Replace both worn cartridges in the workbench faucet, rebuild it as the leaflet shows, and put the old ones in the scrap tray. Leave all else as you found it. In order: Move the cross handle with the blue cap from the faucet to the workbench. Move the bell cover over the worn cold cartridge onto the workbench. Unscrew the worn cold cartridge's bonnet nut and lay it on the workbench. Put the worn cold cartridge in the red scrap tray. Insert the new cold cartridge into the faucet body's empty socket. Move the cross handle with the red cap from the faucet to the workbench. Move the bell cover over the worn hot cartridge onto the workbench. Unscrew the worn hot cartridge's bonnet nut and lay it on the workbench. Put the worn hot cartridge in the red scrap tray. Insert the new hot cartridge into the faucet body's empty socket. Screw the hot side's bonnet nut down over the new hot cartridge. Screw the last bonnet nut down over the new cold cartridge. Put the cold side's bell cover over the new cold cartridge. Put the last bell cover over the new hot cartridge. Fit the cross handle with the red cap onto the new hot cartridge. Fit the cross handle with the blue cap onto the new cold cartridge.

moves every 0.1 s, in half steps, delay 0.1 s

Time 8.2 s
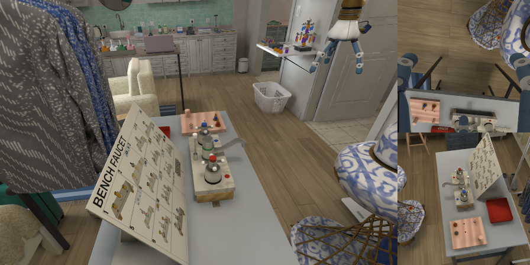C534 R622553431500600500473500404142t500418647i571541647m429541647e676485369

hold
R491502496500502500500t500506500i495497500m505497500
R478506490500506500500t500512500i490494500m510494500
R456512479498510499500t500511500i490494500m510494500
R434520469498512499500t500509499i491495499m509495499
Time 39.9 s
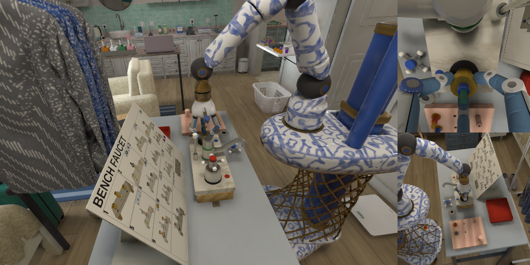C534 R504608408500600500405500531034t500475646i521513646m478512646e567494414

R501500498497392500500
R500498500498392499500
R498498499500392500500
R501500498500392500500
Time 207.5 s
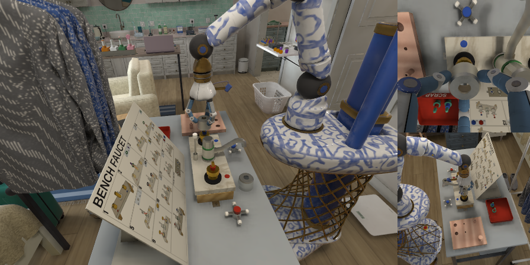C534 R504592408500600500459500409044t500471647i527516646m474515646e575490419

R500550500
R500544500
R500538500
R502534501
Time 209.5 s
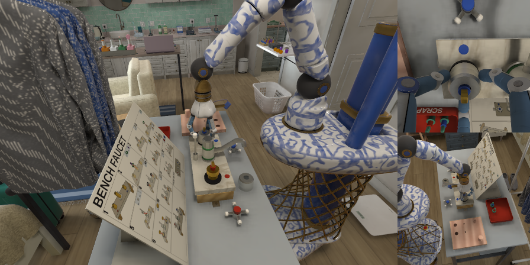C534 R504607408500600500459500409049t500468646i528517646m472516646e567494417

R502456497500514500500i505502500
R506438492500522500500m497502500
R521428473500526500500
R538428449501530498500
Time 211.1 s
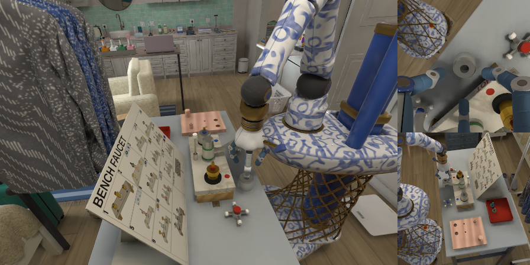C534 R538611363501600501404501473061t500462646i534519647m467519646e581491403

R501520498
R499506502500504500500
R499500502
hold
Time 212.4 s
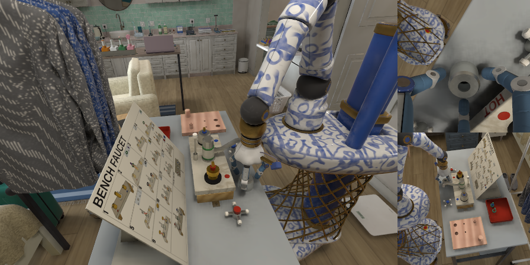C534 R538623363500600500402500481060t500462646i533519647m467519646e576496395

Rt500505499i493496499m506496499
Rt500503500i497498500m502498500
Ri496498500m503498500
Rt500501501i497498501m503498501
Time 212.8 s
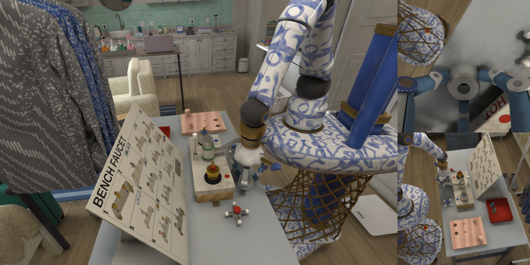C534 R538624363500600500402500481048t500468646i527516646m472516646e575496395

Rt500501500i499499500m501500500
Rt500504499i495497498m505497499
R500498500t500508497i491495496m509495497
R500486500500494500500t500509497i489494496m510494496
R497466500500486500500
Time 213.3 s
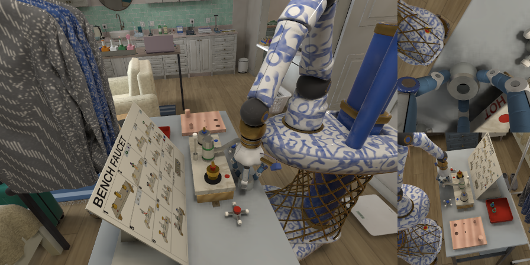C534 R538624363500600500402500481045t500469646i526515646m473515646e575496395

R493438500500474500500
R487414498500462500500
R475402497500454500500
R460402494500450500500
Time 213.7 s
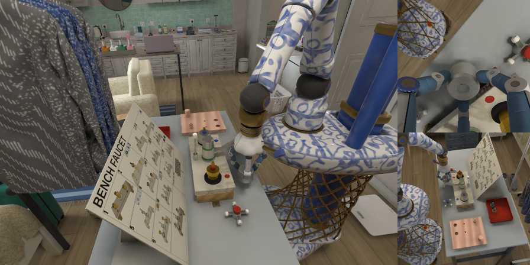C534 R536611362500600500407500463044t500469646i525515646m474515646e580492402

R441408490500448500500
R425422489501446498500
R413446488501448498500
R412470487500450500500
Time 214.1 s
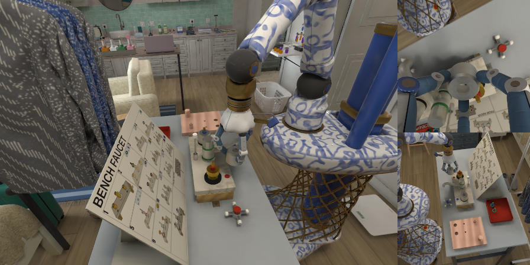C534 R524591361500600500428500430044t500469646i525515646m474515646e580490406

R434494490500454500500
R462512495500462500500
R485512497499478502500
R496504499
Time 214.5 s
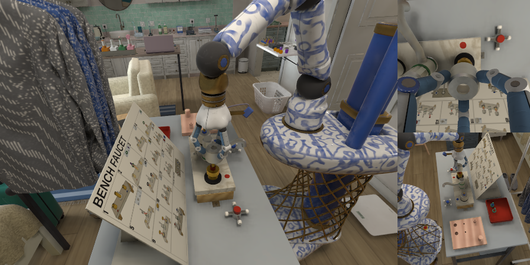C534 R510589358501600501456501410044t500469646i525515646m474515646e570495404

hold
hold
R501506498
R502516497
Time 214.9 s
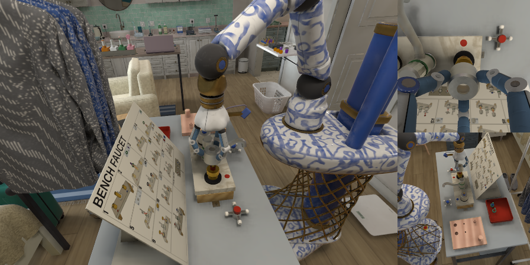C534 R510589358500600500459500409044t500469646i525515646m474515646e570496404

R501534498
R500550500
R500552500
R500546500
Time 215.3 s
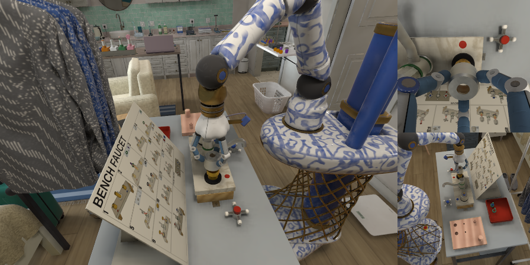C534 R510595358500600500459500409044t500469646i525515646m474515646e568497402

R502538501i491494497
R500532500
R500524500
R500518500
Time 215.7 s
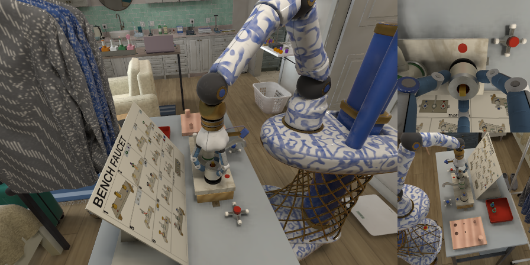C534 R510606358500600500459500409044t500469646i526514646m474515646e565500400

R500510500
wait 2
Rt500504499i495497499m504497499
R500502500t500501500i499500500m500500501
Rt500499500i501500500m499500500
R500502500t500498500i502501500m499501500
Rt500498500i502501500m498501500
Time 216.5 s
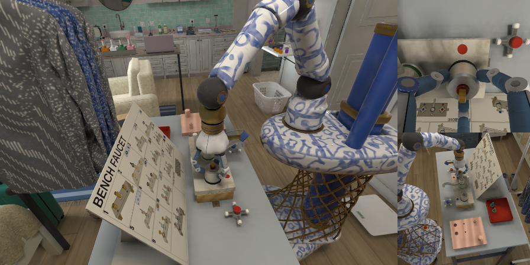C534 R510608358500600500459500409046t500468646i526515646m473515646e564500400

R500498500t500497500i502502500m498502500
R500490500t500497500i503502500m497502500
R501480498i504502500
R503466495i503502500m498501500
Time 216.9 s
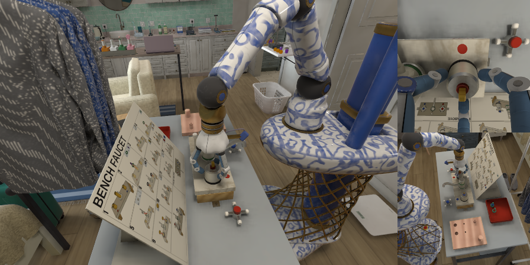C534 R510607358500600500459500409053t500464646i529517646m470517646e564500400

R509458487t500503500i497499500m502499500
R526472462t500508500i491495500m507496500
R544492438t500512500i490494500m510494500
R552514422t500502499i497498499m503498499
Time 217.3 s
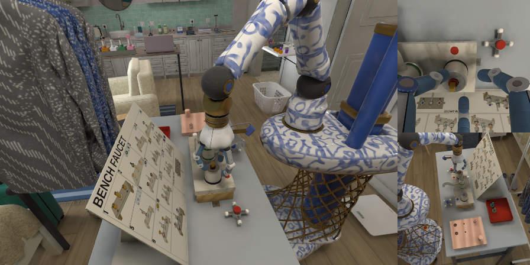C534 R513600354500600500459500409050t500467646i528516647m471517646e568498400

R552534422t500506498i493496497m508496497
R545554432t500503500i498499500m502499500
R534566448t500503500i497499500m502499500e494528452
R519558472498498499500t500503499i495497498m504497499
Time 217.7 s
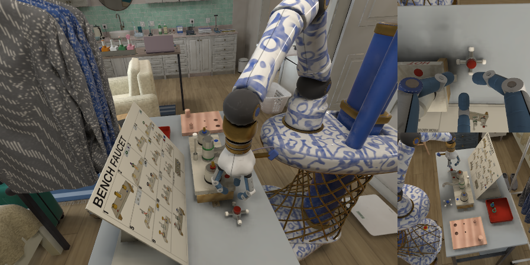C534 R524607337500600501459501409032t500475645i520512645m479512645e568502391

R508540489t500498501i501501501m498501501
R503518500t500501500i498499500m501499500
Rt500499501i503501502m498501502
R500500500t500501500i499499500m501499500
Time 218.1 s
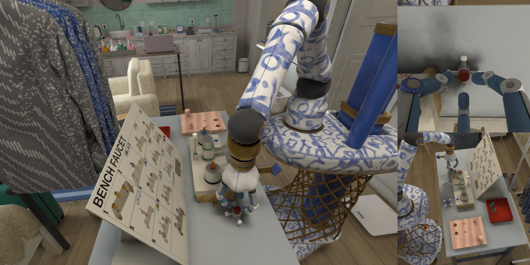C534 R527617334500600500460500409030t500476646i519511646m480512645e567506386

Rt500504499i495497498m506497498
Rt500500501i499500500m501500500
Ri502502501m498501501
R499502502t500498501
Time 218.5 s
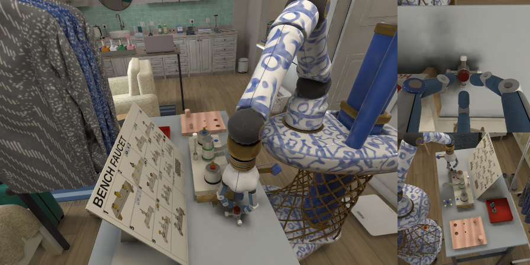C534 R526617333500600500460500409025t500478646i517510645m483510645e567506386

R497510500m498501501
R497516500
R499522502i501500500
R499524502
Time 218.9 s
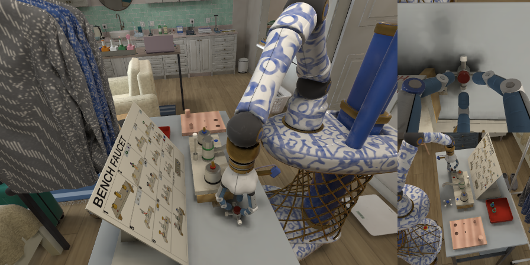C534 R526619333500600500460500409031t500476647i520512646m479512647e566507385

R500520500
R500514500t500505500i496498500m504498500
hold
R500502500t500505500i496498500m504498500
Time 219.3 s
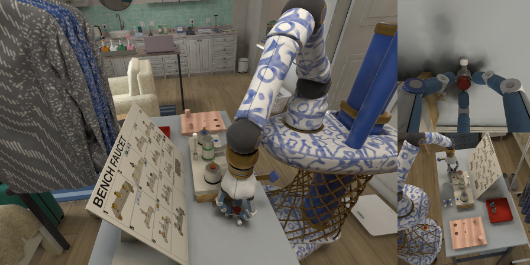C534 R526623334500600500460500409028t500478647i519511647m481511647e564509384

Rt500505500i496497500m504497500
Rt500504500i496497500m504497500
Rt500503499i497498499m503498499
Rt500505497i493496496m506497496
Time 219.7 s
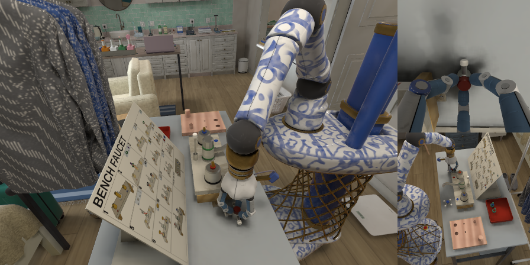C534 R526623333500600500460500409019t500483647i516509647m485508647e564509384

Rm507497496
Rt500507497i492495496m507496496
R500494500
R500484500
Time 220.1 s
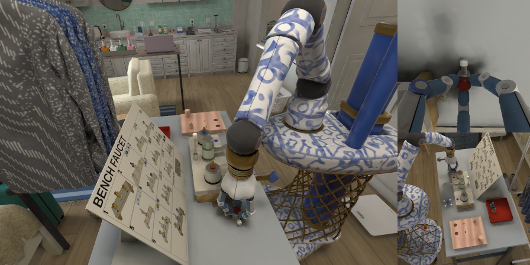C534 R526623333500600500460500409017t500484646i515509646m486508646e564509384

R500470503
R499454504
R494436508
R487420518
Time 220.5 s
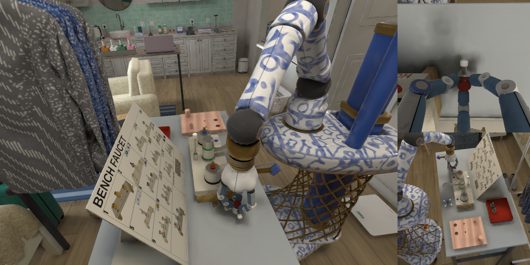C534 R526615334500600500460500408017t500484646i515509646m486508646e566506386

R480414532i491494496m508496497
R473418542t500508497i490493495m509495496
R466428552i489493494m510495495
R462436559
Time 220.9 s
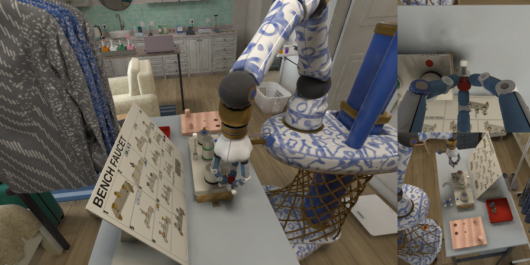C534 R521597342500600500460500409017t500484646i515509646m486508646e570499394

R458448563
R458464563
R466482552
R479500534
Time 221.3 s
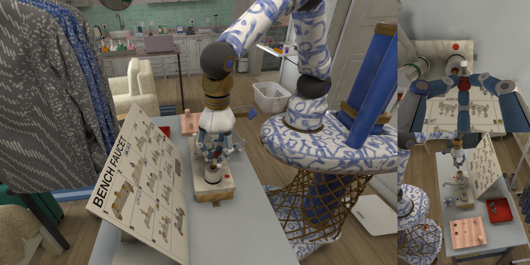C534 R513588354500600500460500409016t500484646i515509646m486508646e571495402

R491508516
R497506505
hold
Rt500507497i491494496m508496497
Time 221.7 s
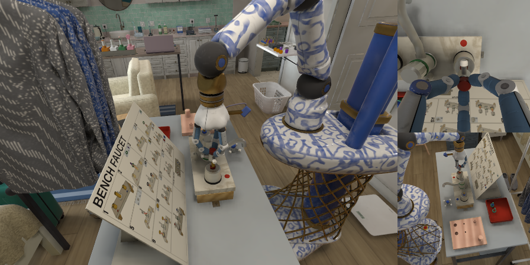C534 R510588358500600500460500409016t500484646i515509646m486508646e570495404

R500498500t500506497i492495496m506497497
R500500500
R500506500500504500500m506496497
R500510500
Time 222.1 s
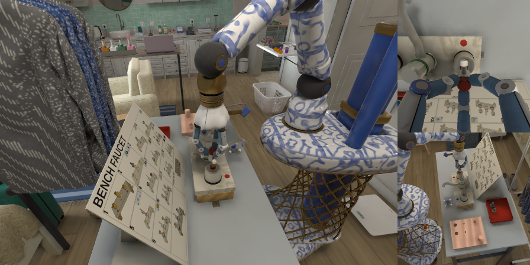C534 R510589358500600500459500409017t500484646i515509646m486508646e570495404

R500510500
R500510500500502500500
R500510500
R500510500
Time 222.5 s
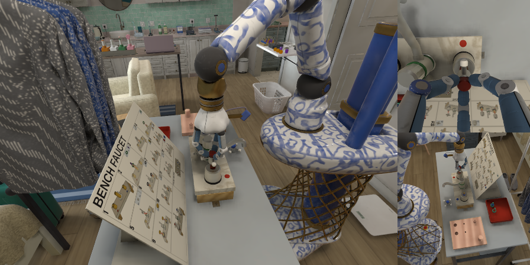C534 R510591358500600500457500410017t500484646i515509646m486508646e569496403

R502510501
R502512501
R500512500
R500510500
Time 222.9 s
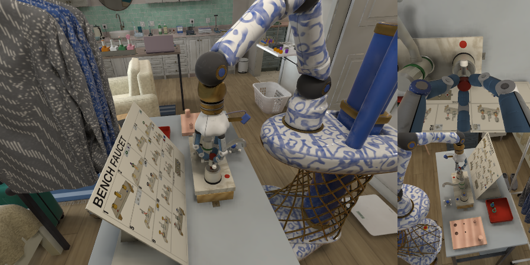C534 R510594358500600500457500410017t500484646i515509646m486508646e569496403

R500510500
R500512500
R500510500
hold
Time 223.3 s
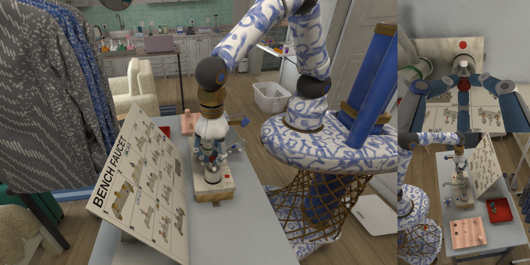C534 R510596358500600500457500410017t500484646i515509646m486508646e568497402

Rt500507497i491494496m508497497
Rt500508497i490494495m509496497
Rt500509496i489493494m510496496
Rt500506497i492495496m507497497
R500502500t500502499i498499499m502499499
Rt500499500i501500500m499500500
Rt500499500i501501500m499501500
R500500500t500498500i502501500m498501500
Rt500497500i502501500m498502500
Rt500494500i505503500m495503500
R500490500i504502500
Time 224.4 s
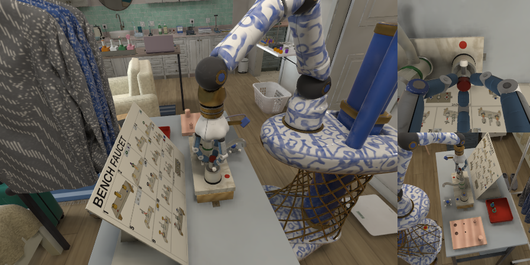C534 R510596358500600500457500410022t500481646i517510646m484509646e568497402

R500480503500496500500
R505472511499490502500
R512468525500484500500
R525470552500480500500
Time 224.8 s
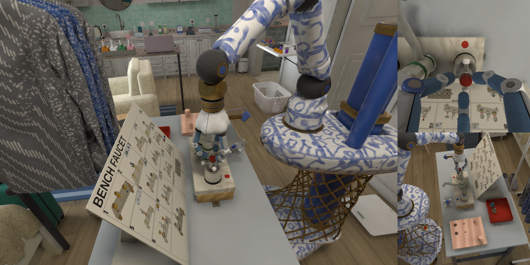C534 R510591360500600500462500407031t500476646i521512646m480511646e570496404

R535480576500478500500
R541492587500476500500
R543502591501474498500
R543510591501474498500
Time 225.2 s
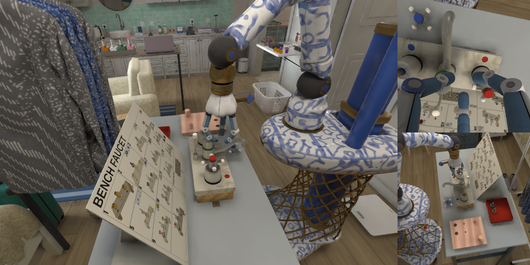C534 R517588374499600499476499403031t500476646i521512646m480511646e579489413

R542518590501474498500
R540530589503474500500
R538542582503474500500
R534556573501474498500
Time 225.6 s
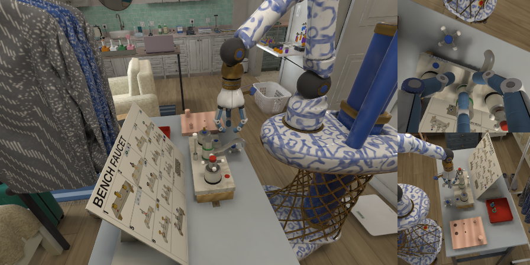C534 R527593396500600500499500400031t500476646i521512646m480511646e590485420

R530568562500476500500
R521578547500476500500
R514578529501478498500
R505558513502480501500
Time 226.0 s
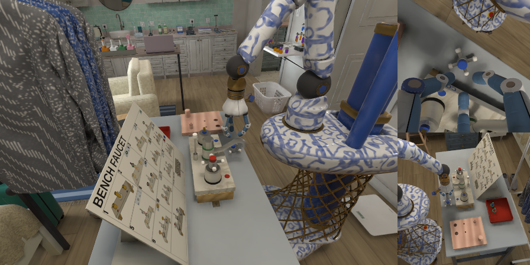C534 R532609408500600499518499402031t500476646i521512646m480511646e587486422

R502536504502482501500
R503516500
R500504500
hold
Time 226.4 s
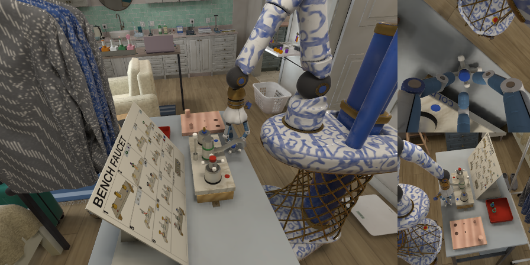C534 R533616410500600500528500404031t500476646i521512646m480511646e580488422

hold
R500506500
R501514498
R500520497
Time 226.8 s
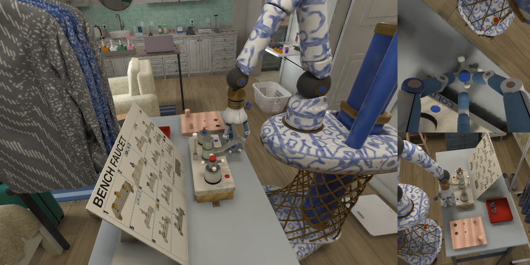C534 R533617410500600500527500404031t500476646i521512646m480511646e580488422

R498522499
R499520502
R502518501t500502500i498499500m502499500
R500510500t500504500i496498500m503498500
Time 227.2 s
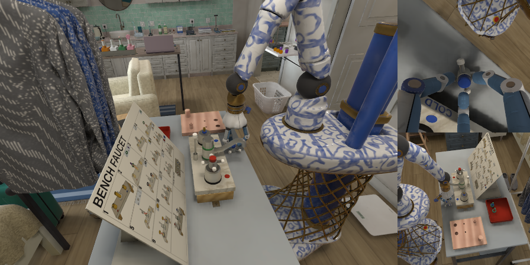C534 R533622410500600500527500404031t500476646i521512646m480511646e575490421

R500504500
R500502500t500504500i496498500m504498500
Rt500504500i496498500
Rt500504500m504498500
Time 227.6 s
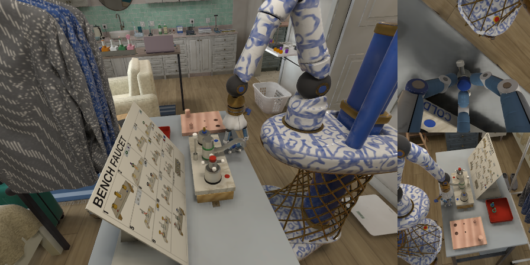C534 R533623409500600500527500404022t500481646i517509646m483509646e574490420

Rt500501500i499499500m501500500
Rt500503498i495497497m505498497
Rt500505497i493496496m507496496
R500498500i493496496
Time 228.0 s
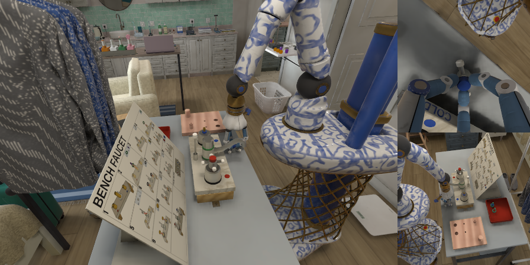C534 R533623409500600500527500404018t500483646i515508646m485508646e574490420

R500488500t500505498i492496497m507496497
R500478500t500505498
R497462500500510500500
R494446501500522500500t500506498i492495496m508496497
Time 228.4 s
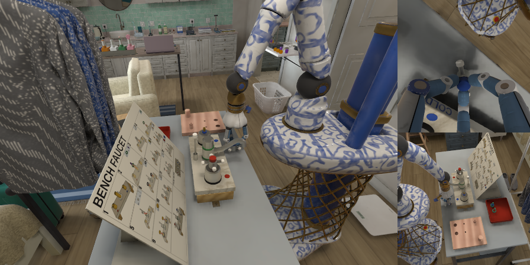C534 R533621409500600500527500404017t500483646i514508646m486508646e576490421

R486428500500532500500
R472418498500538500500i491495495m509495496
R455418498500542500500t500507497i490494495m510495495
R443422497500544500500
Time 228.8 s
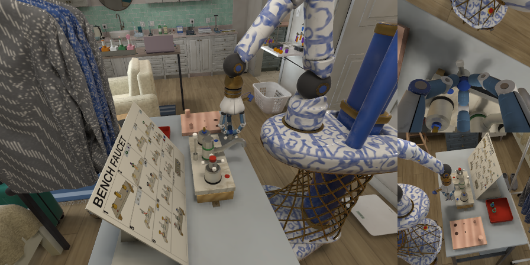C534 R530606409500600500505500400017t500484646i514508646m486508646e587486422

R432432496500546500500
R425442496500546500500m509495495
R422456497498546499500
R429472497500542500500e454516482
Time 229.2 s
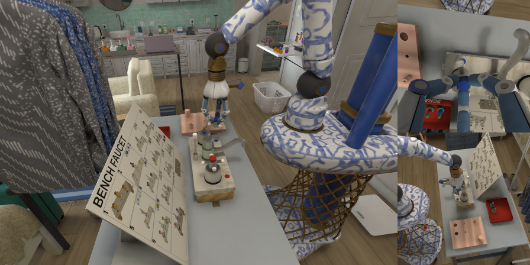C534 R513589408500600500467500406016t500484646i514508646m486508646e585486422

R448492498500540500500
R471508497500534500500
R487508501500520503500
hold
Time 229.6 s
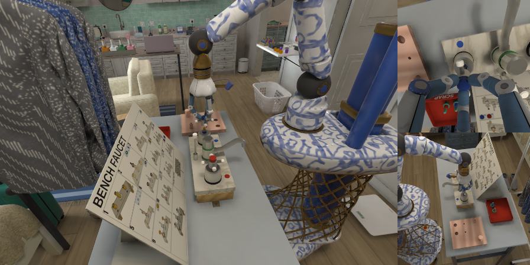C534 R504588408501600500442500418016t500483646i514508646m486508646e576490419

hold
hold
R500504500
R500508500500498500500
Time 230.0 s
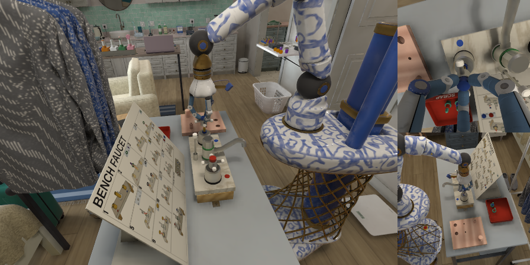C534 R503588408499600500442500419016t500483646i514508646m486508646e576490419

R498510499
R497510500
R500512500
R502512501
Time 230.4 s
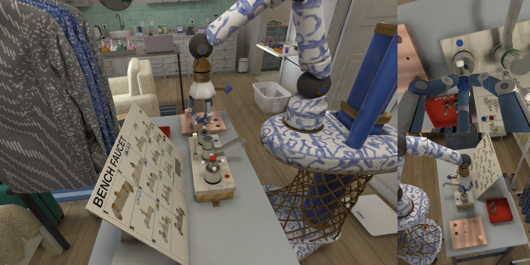C534 R503591408500600500442500418016t500483646i514508646m486508646e575490419

R500510500
R500510500
R500510500
R500510500
